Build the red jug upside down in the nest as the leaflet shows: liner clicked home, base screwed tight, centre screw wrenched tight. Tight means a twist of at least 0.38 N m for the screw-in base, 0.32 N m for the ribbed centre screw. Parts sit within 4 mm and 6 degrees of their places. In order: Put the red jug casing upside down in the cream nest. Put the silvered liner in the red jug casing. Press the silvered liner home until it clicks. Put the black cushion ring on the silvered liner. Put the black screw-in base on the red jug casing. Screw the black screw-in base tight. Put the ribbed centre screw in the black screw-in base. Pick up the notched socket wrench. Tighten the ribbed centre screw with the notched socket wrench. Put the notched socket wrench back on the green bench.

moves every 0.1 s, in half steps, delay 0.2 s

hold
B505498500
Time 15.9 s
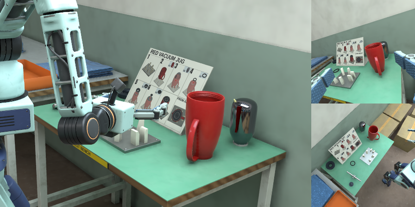C519 R493593521541506591591504459138e443505475

B516493500
B527489500
B530488500
B522491500
hold
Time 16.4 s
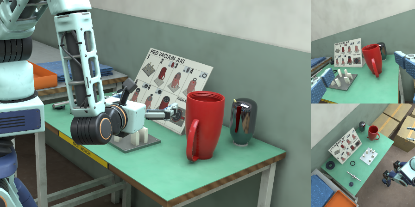C519 R502593521541506591591504459138e449505475

hold
hold
hold
hold
hold
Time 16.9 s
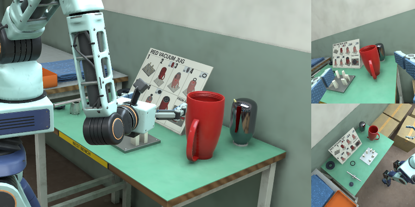C519 R506593522541506591591504459138e456505476

R508478515498500500500
R516458535494500503500
R529460565487502509500
R539474586479504512500
R547486598473506515500
R547496600470506517500
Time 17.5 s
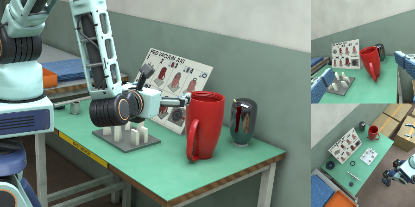C519 R509586529541512590591505458138e454496485

R547504600470506517500
R547510600470508517500
R547514600469510515500
R547518600469510515500
R547522598469510515500
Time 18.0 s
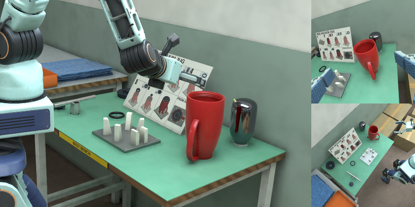C519 R522586557541542581588507452138e449481510

R549524595467510516500
R549528597467510516500
R546532594469512513500
R548536591473510511500
R545538586477510509500
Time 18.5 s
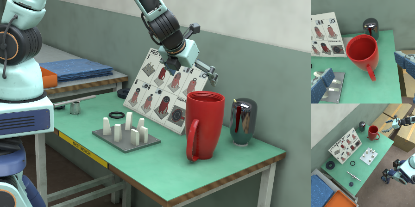C519 R535593584538570561582505444138e451479528

R535542567484506504500e537530566
R525540544492504501500e534528539
R514526517
hold
hold
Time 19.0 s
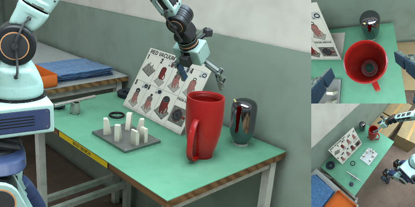C519 R544603604535582545578501438138e461486546

hold
R507524505
R509546509
R511558513
R511554513
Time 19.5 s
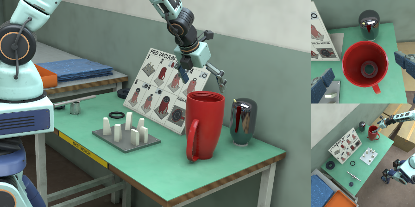C519 R545606605536582545578500437138e463488546

R509548513
R507540509
R505522506
hold
hold
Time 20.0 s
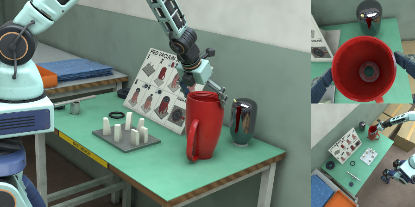C519 R548620608536582545578500438138e474497545

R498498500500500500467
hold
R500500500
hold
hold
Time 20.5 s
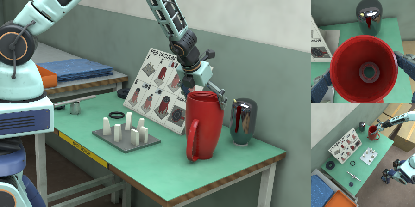C519 R548621609536582545578500437131e475498544

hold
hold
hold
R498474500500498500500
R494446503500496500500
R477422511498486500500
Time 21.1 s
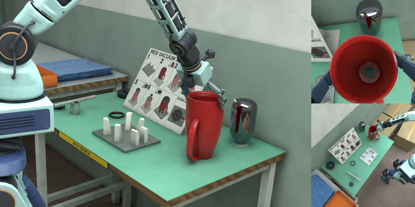C519 R548620608536582545578500438131e475498544

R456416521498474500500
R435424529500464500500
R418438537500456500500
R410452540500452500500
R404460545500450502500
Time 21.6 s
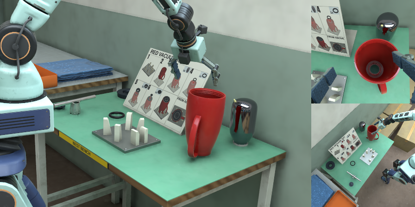C519 R537600613525582552590499457128e461487548

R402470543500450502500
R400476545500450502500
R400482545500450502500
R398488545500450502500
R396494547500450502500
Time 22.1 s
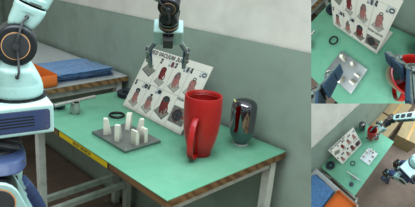C519 R510591625500582557600499501105e452481546

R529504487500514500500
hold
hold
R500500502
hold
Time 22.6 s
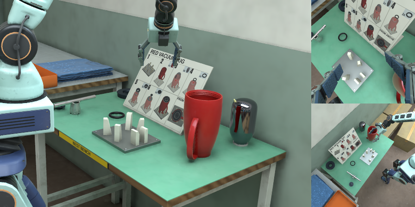C519 R505590627494582557599500510105e451481547

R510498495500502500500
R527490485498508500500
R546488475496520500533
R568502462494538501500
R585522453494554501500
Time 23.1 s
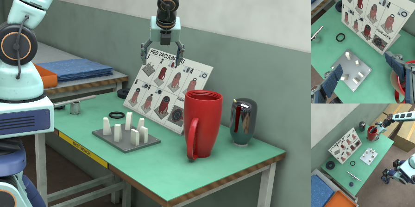C519 R509589625497582557600500505105e451481547

R591534452496558500500
R588540454500558498500
R586546457504558496500
R575546464506550495500
R556544474504534496500
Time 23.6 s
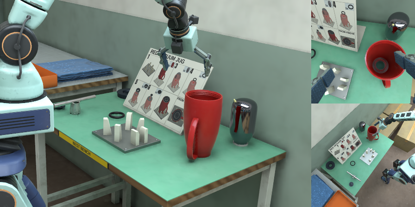C519 R532596613524584549590500457138e454482548

R537536486502518498500
R517520494
R504506500500502498500
hold
hold
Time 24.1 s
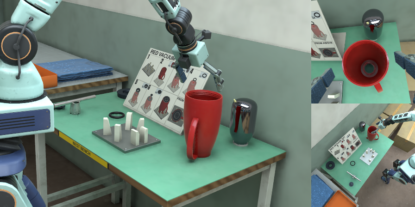C519 R544605608535582545578500438138e461487549

R505522506
R509544511
R513556513
R513552513
R509546513
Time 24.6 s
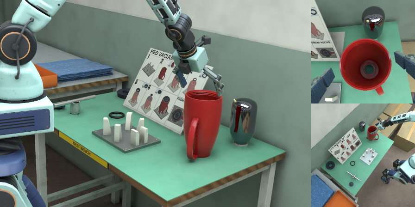C519 R545611610536582544578500438138e465490549

R507538509
R505520506
hold
hold
R498500500500500500467
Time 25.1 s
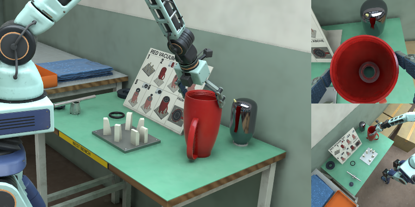C519 R547621612536582544578500438138e474498548

hold
hold
hold
hold
hold
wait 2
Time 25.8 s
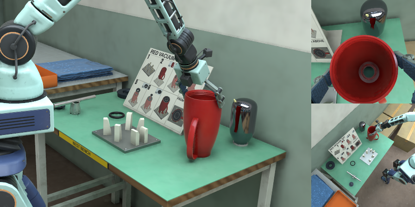C519 R547621612536582544578499438132e474498547

hold
hold
R498474500
R494446503500496500500
R479424508500488500500
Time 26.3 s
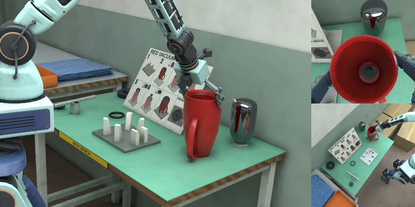C519 R546621612536582544578500438132e474498547

R460418518500476500500
R444428522500468500500
R435442527500464500500
R429456530500462500500
R425462530500462500500
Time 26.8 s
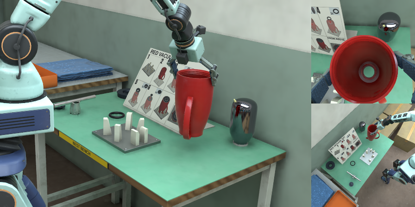C519 R536601616526582551589500454132e461487550

R421470533500462500500
R419474533500462502500e481488488
R419478533500462502500
R419482531500462500500
R415486535500462500500
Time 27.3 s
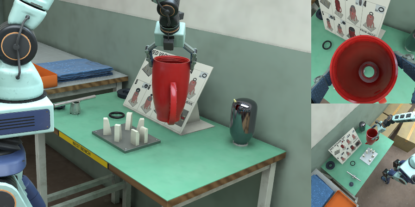C519 R515592625507582556599500488132e453482547

R417490533500462502500
R417496533500462502500
R419500533500464502500
R413506534500466500500
R417514531500468500500
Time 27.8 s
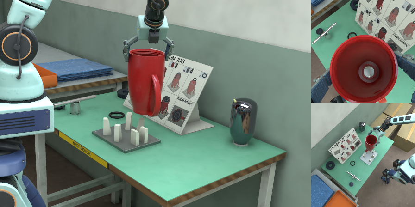C519 R492590634486582555597500525132e449480548

R434524525500478502500
R460530516500490502500
R479518508
R494504501
hold
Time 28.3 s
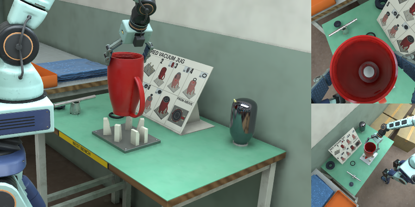C519 R475596641475582551590500544132e450481552

hold
R502522498
R504546496500498500500
R504558498
R502560498
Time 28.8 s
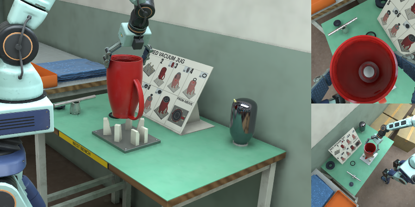C519 R474599640475582551590500544132e451482553

R500560500
R500556500
R500544498
R500532498
R500516498
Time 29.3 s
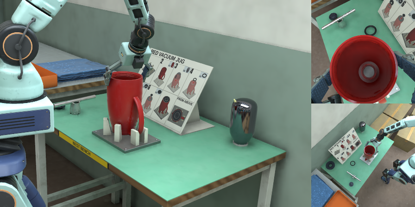C519 R475615640474582551589500545132e462490556

hold
hold
R500500500500500500500
hold
hold
hold
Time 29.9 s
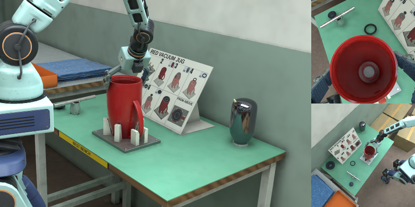C519 R475618640474582552590500545132e464492557

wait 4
R500500500500500500515
hold
hold
R502488496
R507470489
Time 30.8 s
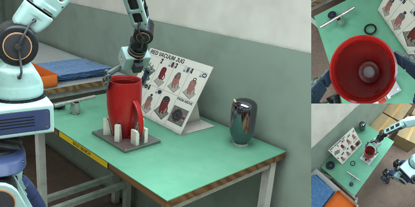C519 R475618640475582552590500545138e464492557

R516450484500502500500
R526438481498502500500
R548440481496510498500
R576452482494520499476
R595466484494528499500
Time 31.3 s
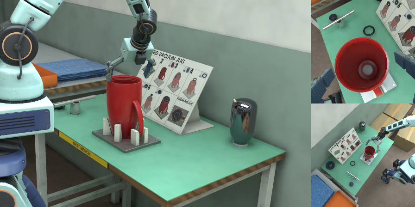C519 R478608637475582552590500543138e458486553

R601476485494532499500
R601484487494536497500
R603490489496538496500
R604494491498538496500
R606498491500538496500
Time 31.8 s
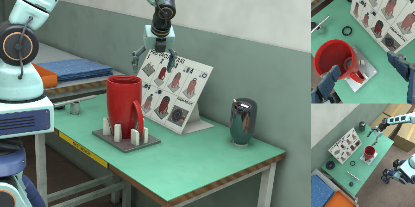C519 R503599632491586551598500518114e456485553

R604500493500538496500
R604502493502538496500
R604506495503536494500
R604508495505538493500
R602512495508538495500
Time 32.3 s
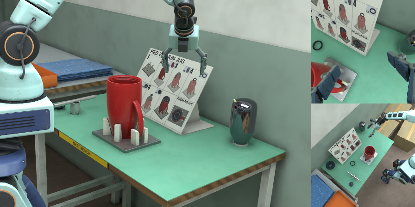C519 R532598630511586550598498482114e461490558

R602514495510536495500
R604516497509536493500
R602520499511536493500
R599526499512534495500
R597534502512530495500
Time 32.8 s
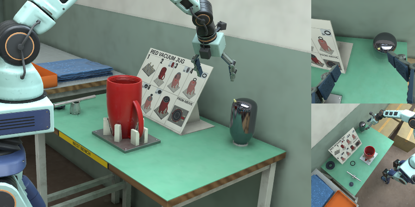C519 R561601629531582548586497449114e470500563

R581538505510520495500
R555540508506510495500
R531530505
R510514503
hold
